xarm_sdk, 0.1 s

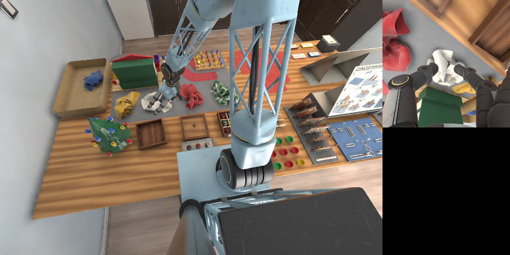R 555 250 935, 13 19 -97, -57 82 8, 32, tips 0 -29 176, 30 125 157, 0 27 178, -30 125 157. Base. Camera 1 193 1655, 43 -7 -90, -16 -99 0
arm.set_servo_cartesian([555.1, 249.9, 935.0, 175.0, 12.8, -146.1])
arm.set_gripper_position(179)
arm.move_thumb(0.0, -28.7, 175.6)
arm.move_index(30.3, 124.8, 156.8)
arm.move_middle(0.0, 26.7, 178.3)
arm.move_ring(-30.3, 124.6, 157.2)
base.move(0.0, 0.0, 0.0)

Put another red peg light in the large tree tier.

arm.set_servo_cartesian([602.7, 204.1, 934.2, 175.0, 13.5, -155.1])
arm.set_gripper_position(177)
arm.move_thumb(0.0, -28.9, 175.5)
arm.move_index(30.3, 124.7, 157.1)
arm.move_middle(0.0, 26.5, 178.3)
arm.move_ring(-30.3, 124.0, 157.8)
base.move(0.1, 0.0, 0.0)
